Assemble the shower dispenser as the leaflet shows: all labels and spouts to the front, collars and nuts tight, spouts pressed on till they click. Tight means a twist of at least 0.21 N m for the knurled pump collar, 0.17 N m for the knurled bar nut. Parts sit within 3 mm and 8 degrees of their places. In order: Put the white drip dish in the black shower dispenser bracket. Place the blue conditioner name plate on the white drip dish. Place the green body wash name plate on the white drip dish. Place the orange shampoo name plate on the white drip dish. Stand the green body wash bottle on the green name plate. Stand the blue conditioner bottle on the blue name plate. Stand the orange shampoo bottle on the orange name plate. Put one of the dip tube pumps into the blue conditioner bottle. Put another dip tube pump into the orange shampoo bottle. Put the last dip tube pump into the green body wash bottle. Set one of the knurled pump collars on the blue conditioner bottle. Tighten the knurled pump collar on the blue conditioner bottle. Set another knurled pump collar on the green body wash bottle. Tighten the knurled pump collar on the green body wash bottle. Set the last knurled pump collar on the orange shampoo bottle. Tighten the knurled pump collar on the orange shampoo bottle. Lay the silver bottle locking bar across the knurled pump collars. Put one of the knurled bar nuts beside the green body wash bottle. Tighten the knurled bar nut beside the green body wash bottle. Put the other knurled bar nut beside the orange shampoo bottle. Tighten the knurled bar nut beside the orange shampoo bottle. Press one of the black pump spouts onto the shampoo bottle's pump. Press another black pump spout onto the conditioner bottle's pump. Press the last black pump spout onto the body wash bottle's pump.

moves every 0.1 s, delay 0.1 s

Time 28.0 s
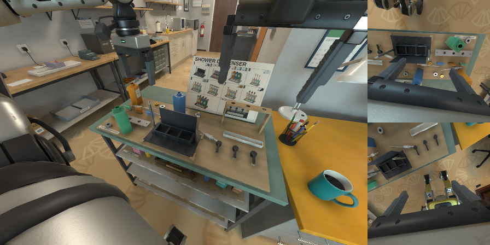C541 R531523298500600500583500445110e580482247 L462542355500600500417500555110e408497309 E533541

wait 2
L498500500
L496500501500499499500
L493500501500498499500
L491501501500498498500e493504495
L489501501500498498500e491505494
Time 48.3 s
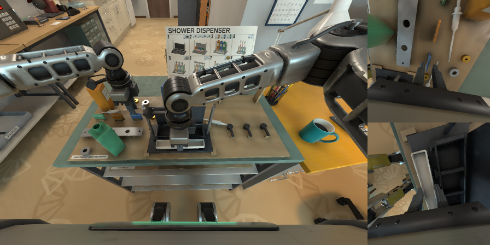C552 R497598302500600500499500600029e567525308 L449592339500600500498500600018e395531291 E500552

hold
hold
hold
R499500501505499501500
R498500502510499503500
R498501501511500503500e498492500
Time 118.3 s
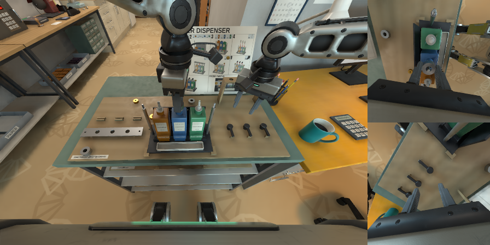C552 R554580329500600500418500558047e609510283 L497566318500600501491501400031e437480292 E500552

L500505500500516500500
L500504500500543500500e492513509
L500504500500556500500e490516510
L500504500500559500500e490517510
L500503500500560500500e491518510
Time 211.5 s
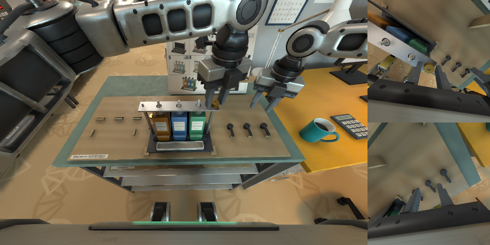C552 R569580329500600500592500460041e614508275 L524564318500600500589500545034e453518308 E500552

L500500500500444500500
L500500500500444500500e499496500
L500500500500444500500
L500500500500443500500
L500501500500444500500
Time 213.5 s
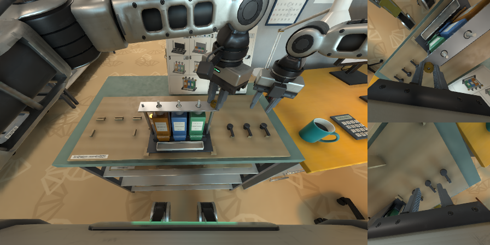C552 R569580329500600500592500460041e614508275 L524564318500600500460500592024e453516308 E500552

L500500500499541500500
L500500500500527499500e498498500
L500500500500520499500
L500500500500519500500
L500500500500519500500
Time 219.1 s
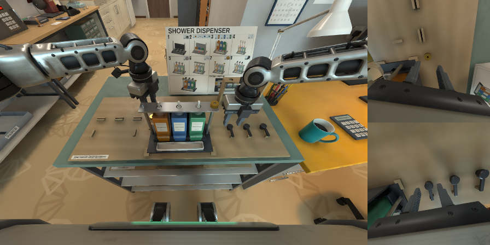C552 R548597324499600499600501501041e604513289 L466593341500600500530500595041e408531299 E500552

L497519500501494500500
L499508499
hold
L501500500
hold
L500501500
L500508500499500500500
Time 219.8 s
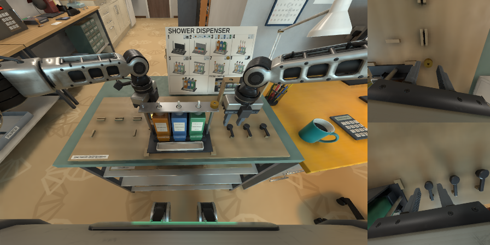C552 R548597324499600499600501501041e604513289 L466598341500600501525499597041e407534299 E500552

L501515500
L501515500
L500511499
L500506500
L500502500500500500471
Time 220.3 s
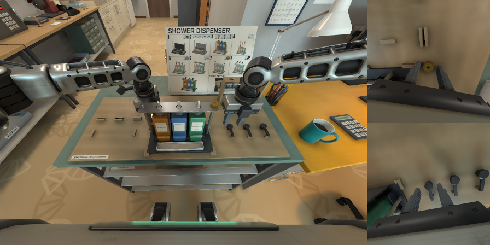C552 R548597324499600499600501501041e604513289 L466604341500600500525500597041e408537299 E500552

hold
hold
hold
L500499500
L500494500500499500500
L500488500500496500500
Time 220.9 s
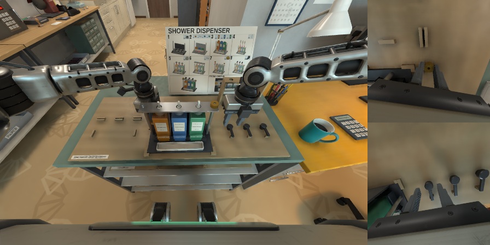C552 R548597324499600499600501501041e604513289 L466604340500600500525500597023e408537299 E500552

L500477499500486500500e497486500
L500467498500476500500
L499460497500465500500
L500458496500457500500
L499457496499453501500
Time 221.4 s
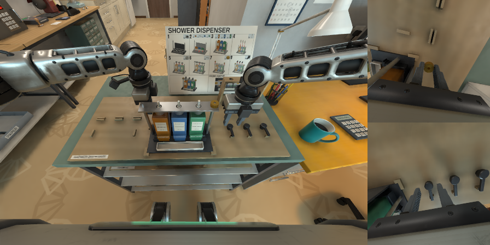C552 R548596324499600499600501501041e604513289 L466588340500600500483500599023e406528298 E500552

L499457496499452501500e499480499
L500458496500452500500e500478499
L500461495500452500500e498479497
L501469492500453500500e498485497
L502476490500453500500e498488497
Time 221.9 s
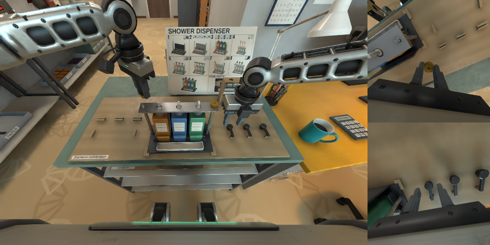C552 R548597324499600499600501501041e604513289 L465567337500600500413500550023e405519298 E500552

L502484488500452500500e498489497
L502488487499452500500e497489496
L503491486499452500500
L503491487500452500500
L502490487500452500500
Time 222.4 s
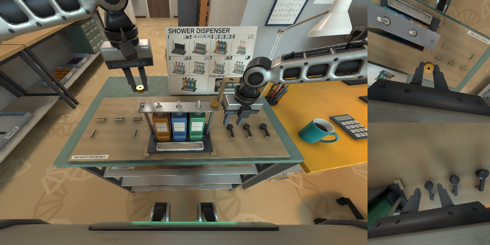C552 R548597324499600499600501501041e604513289 L466560331500600500403500474023e404514296 E500552

L502490486500452500500
L504493484500452500500
L505496482500454500500e498491496
L506503481499462500500e498492496
L505509483500471500500
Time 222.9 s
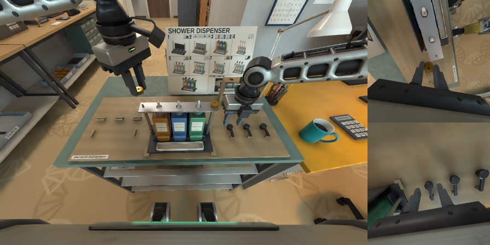C552 R548597324499600499600501501041e604513289 L468556322500600500464500407023e402509294 E500552

L503513489500482500500
L501511495500492500500
L501507499
hold
L500500500
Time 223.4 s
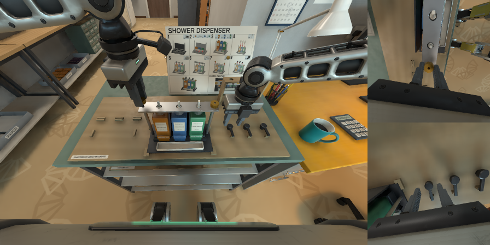C552 R548597324499600499600501501041e604513289 L470560318500600500485500401023e402510294 E500552

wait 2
L499501499
L499503499
L499505499
L500505500
L500504500
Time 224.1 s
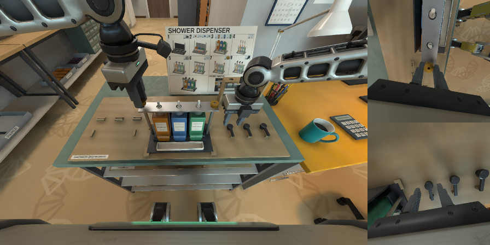C552 R548597324499600499600501501041e604513289 L469562317500600500485500401023e401511293 E500552

L500504500
L500504500
L500503500
hold
hold
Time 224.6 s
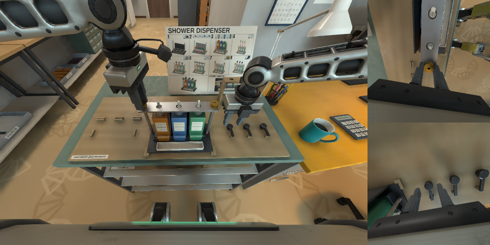C552 R548597324499600500600501501041e604513289 L469563317500600500485500401023e401512294 E500552

L500501500500523500500
L500501500500547500500
L500501500500558500500e499505501
L500501500500559500500
L500501500500559500500
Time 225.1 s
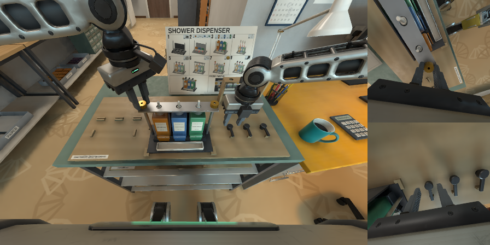C552 R548597324499600500600501501041e604513289 L470564318500600500421500438023e401514294 E500552

L500501500500559500500
L500501500500559500500e500504501
L500501500500559500500
L499501500500559500500
L499501500500559500500
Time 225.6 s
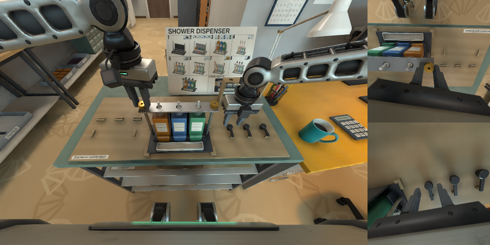C552 R548597324499600500600501501041e604513289 L470564318500600500405500530023e401517295 E500552

L499501499500558500500e499505500
L499501500500558500500
L499501500500559500500
L499501500500559500500e501504501
L499501500500559500500
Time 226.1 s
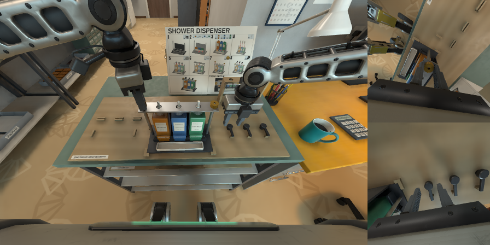C552 R548597324499600499600501501041e604513289 L470564317500600500481500598023e401520295 E500552

L499501500500559501500
L499501500500558501500e501503501
L499501500500558500500
R500500500 L499501500500559500500
L499501500500559500500
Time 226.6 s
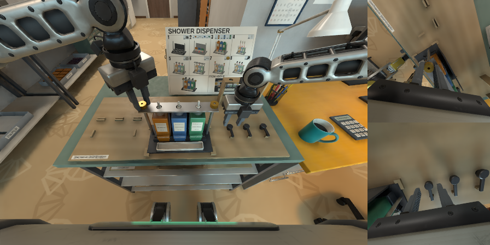C552 R548597324499600499600501501041e604513289 L470564317500600500584500555023e402522296 E500552

L499501500500559500500e500502500
L499501500500558500500
L499501500500558500500
L499501500500559500500
L499501500500559500500e500502500
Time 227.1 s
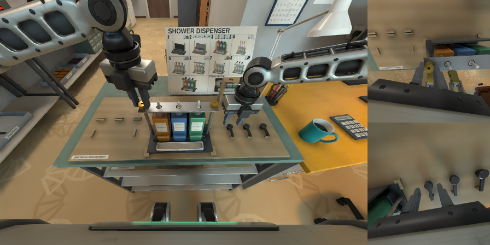C552 R548597324499600499600501501041e604513289 L470564317500600500588500453023e402524296 E500552

L500501500500555500500
L500501500500535500500
L500501500500509500511
L500501500500478500500
L500500500500453500500
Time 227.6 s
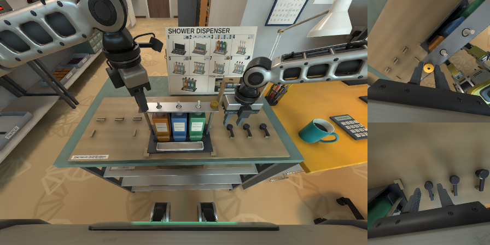C552 R548597324499600499600501501041e604513289 L470564317500600500564500423034e402525296 E500552

L500499500500442500500e499495499
L500499500500440500500
L500500500500440500500
L500500501500440500500e499494499
L500500500500440500500
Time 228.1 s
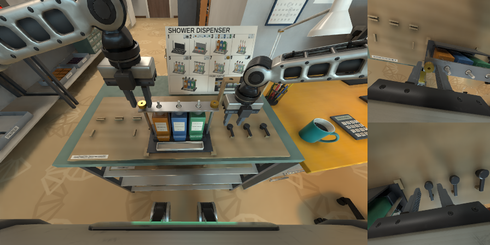C552 R548596324499600499600501501041e604513289 L470564317500600500600500509034e402523296 E500552

L500500500500440500500
L500500500500440500500
L500500500500440500500e500493499
L500500500500440500500
L500500500500440500500
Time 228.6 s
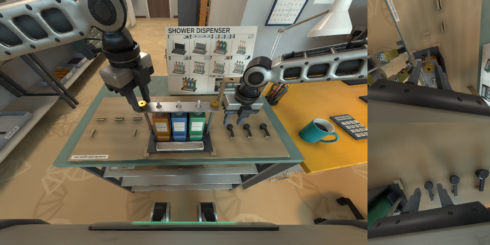C552 R548597324499600499600501501041e604513289 L469564317500600501527499596034e401520295 E500552

L500500500500440500500
L500500500500439500500
L500500500500440500500e500493499
L500500500500440500500
L500500500500440500500
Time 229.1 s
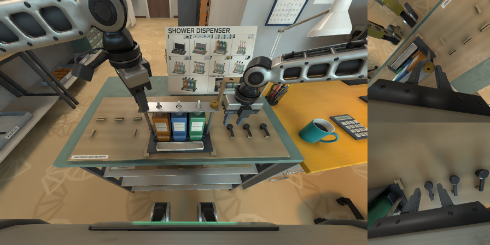C552 R548597324499600500600501501041e604513289 L469564317500600501426499567034e401517295 E500552

L500500500500440500500
L500500500500440500500e500494499
L500500500500440500500
L500500500500440499500
L500500500500440500500e499493498
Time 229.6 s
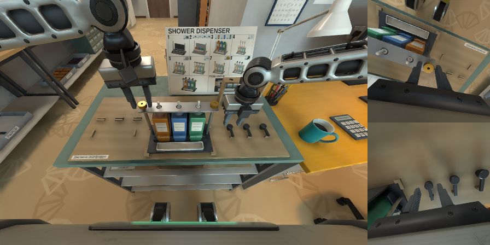C552 R548597324499600500600501501041e604513289 L469564317500600500403500475034e401516295 E500552

L500500500500440500500
L501499500500440500500
L500500500500440500500
L500500500500444500500
L500500500500464500500e499494498
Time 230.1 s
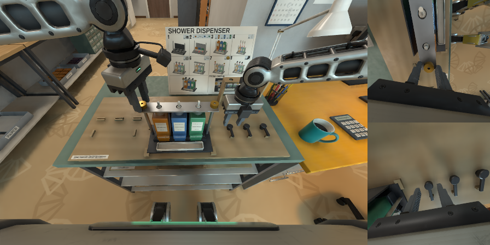C552 R548597324499600499600501501041e604513289 L470564317500600500487500401034e402513294 E500552

L500500500500486500500
hold
hold
L500500500500525500478
L500500500500549500500
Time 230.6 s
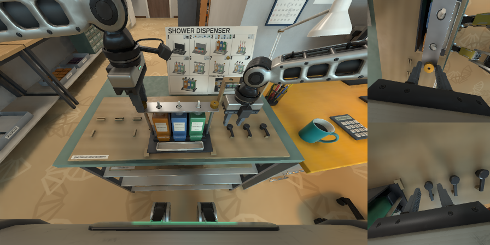C552 R548597324499600500600501501041e604513289 L470564317500600500487500401024e402512294 E500552

L500500500500559500500
L500500500500560500500e500504501
L500500500500561500500
L500500499500561500500
L500500499500560500500
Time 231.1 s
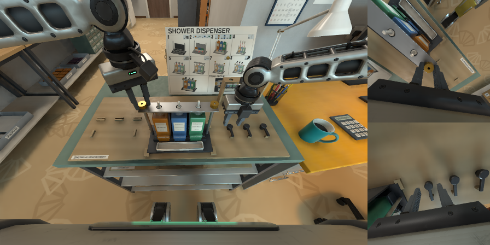C552 R548597324499600500600501501041e604513289 L470564317500600500410500456024e401514294 E500552

L500500499500560500500e499503500
L499500499499560500500
L499500499499560500500
L499500499499560500500
L499500499500560500500
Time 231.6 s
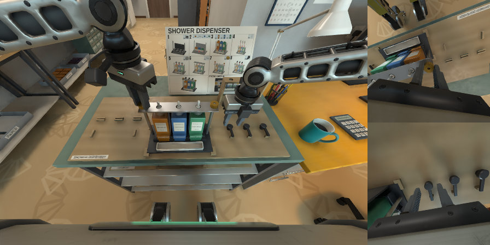C552 R548597324499600499600501501041e604513289 L470564317500600500420500560024e401517295 E500552

L499500499500560500500e499504500
L499500500500560500500
L499500500500560500500
L499500500500560501500e501502501
L499500500500560501500
